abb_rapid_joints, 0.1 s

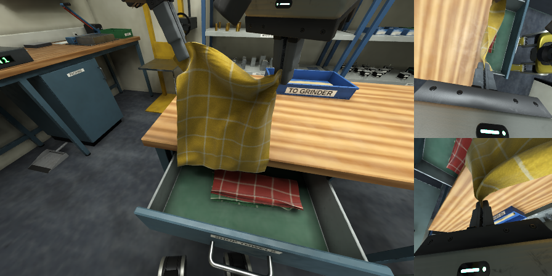R joints 150 28 -112 107 -59 99 119, 367 -149 1033, 25 -32 -91, 80 61 0, 3. L joints 124 25 -88 81 134 -93 -40, 401 25 1063, -9 -36 -93, -97 26 0, 2. Torso joints 238. Base. Head -3 43. Camera 123 -4 1116, 73 -4 -68, -5 -100 0
T_ROB_R: MoveAbsJ [149.7,27.7,-111.8,107.3,-59.1,99.1,119.2], vmax, fine, tool0;
T_ROB_R: g_MoveTo 3.0;
T_ROB_L: MoveAbsJ [124.4,24.6,-88.2,80.8,134.3,-93.3,-39.8], vmax, fine, tool0;
T_ROB_L: g_MoveTo 1.9;
Set_torso [237.5];
Set_base [0.0,0.0,0.0];
Set_head [-2.8,43.0];

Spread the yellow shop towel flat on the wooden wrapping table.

T_ROB_R: MoveAbsJ [149.2,27.4,-112.1,106.6,-59.6,99.0,118.9], vmax, fine, tool0;
T_ROB_R: g_MoveTo 0.0;
T_ROB_L: MoveAbsJ [124.0,24.4,-88.2,80.0,134.0,-93.6,-40.5], vmax, fine, tool0;
T_ROB_L: g_MoveTo 3.3;
Set_base [-0.2,0.2,0.0];
Set_head [-2.7,43.0];
